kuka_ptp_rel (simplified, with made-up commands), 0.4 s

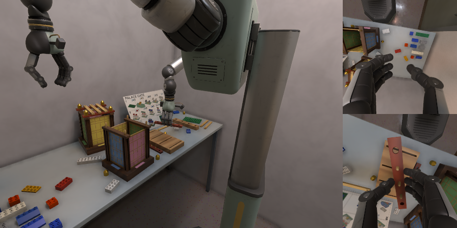R joints 81 54 -119 118 -59 -20 49, 375 -265 170, -1 1 -100, -19 98 1, 20, tips 0 -20 145, 23 17 147, 0 17 147, -23 18 146. L joints 137 49 -131 109 -77 26 45, 501 317 492, 1 -1 -100, 13 99 0, 31, tips 0 25 145, 23 -23 147, 0 -23 147, -23 -24 147. Torso joints 914. Base. Camera -96 644 604, 42 -84 -34, -89 -46 4

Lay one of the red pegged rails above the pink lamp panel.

R: PTP_REL {A1 5.36, A2 -8.75, A3 2.40, A4 4.88, A5 -6.12, A6 3.65, A7 -1.29}
R: GRIP(4.7)
L: PTP_REL {A1 0.01, A2 0.04, A3 0.01, A4 0.09, A5 0.01, A6 -0.04, A7 0.06}
L: GRIP(30.3)
